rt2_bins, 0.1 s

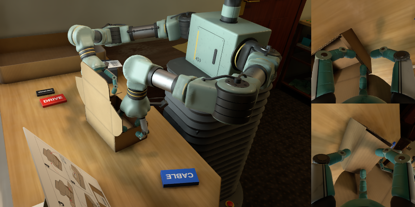R 511 -79 943, -11 62 -78, -13 77 63, 68, tips 0 -42 144, 37 20 144, -37 21 144. L 478 129 913, 2 -8 -100, -17 98 -8, 39, tips 0 28 132, 24 -14 132, -24 -14 133. Base. Camera 773 750 1482, -43 -71 -55, -88 48 6

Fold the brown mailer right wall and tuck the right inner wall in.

0 128 129 123 116 126 128 133 128 128 128 128 128 128 128 128 128 128 128 128 128 128 128 152 128 128 128 128 128 128 128 128 128 128 128 128
